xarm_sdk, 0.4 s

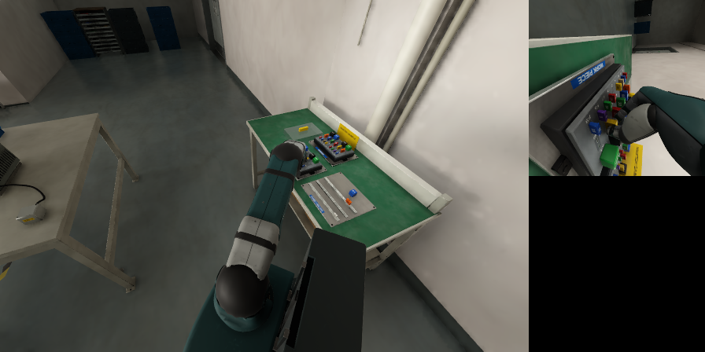R 72 -789 866, -49 -52 -70, 70 -71 4, 0, tips 14 39 124, 16 56 126, 7 45 63. Base. Head -68 46. Camera -30 100 1618, 26 -64 -72, -93 -38 0
arm.set_servo_cartesian([72.0, -789.3, 866.1, 177.0, 45.3, 42.6])
arm.set_gripper_position(0)
arm.move_thumb(14.1, 39.1, 123.8)
arm.move_index(16.0, 55.8, 125.7)
arm.move_middle(6.6, 45.2, 63.0)
base.move(0.0, 0.0, 0.0)
head.move(-67.9, 46.1)

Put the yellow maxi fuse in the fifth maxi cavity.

arm.set_servo_cartesian([70.9, -788.5, 859.1, 177.8, 44.9, 43.1])
arm.move_thumb(18.3, 66.2, 110.2)
arm.move_index(22.0, 27.9, 110.2)
arm.move_middle(6.6, 45.2, 62.9)
base.move(-0.1, 0.0, 0.0)
head.move(-67.7, 46.0)
